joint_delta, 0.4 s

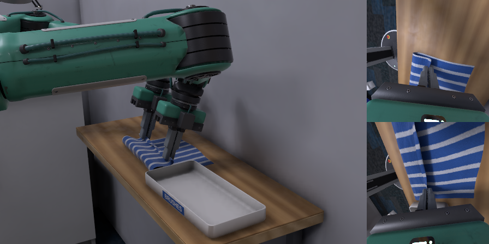R joints 95 25 -112 82 -64 79 -26, 593 -115 35, -33 8 -94, 91 -23 -34, 2. L joints 86 12 -99 66 102 -94 -50, 633 42 34, -30 8 -95, 92 -22 -31, 4. Torso joints 551. Base. Camera -39 -978 477, 59 74 -32, 78 -63 -3

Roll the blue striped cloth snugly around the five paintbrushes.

R501502499504496497503512 L500500501501499502500510 B500500500
